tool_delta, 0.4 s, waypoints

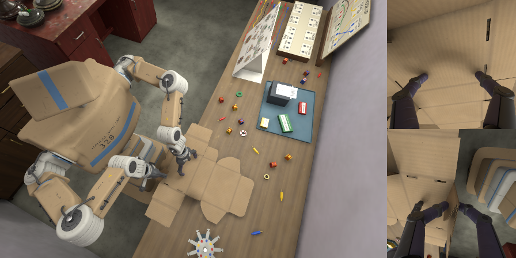R -189 931 210, 22 97 13, -92 17 35, 10, tips 0 -13 144, 0 13 145. L -48 967 262, 18 97 -13, 57 0 82, 95, tips 0 56 146, 0 -56 146. Base. Camera 1785, -2 90 44, 100 3 0

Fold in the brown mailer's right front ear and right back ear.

R500500500500500500491t500502499i500494498 L503501508500500500485t500498501i500502501 B500500500
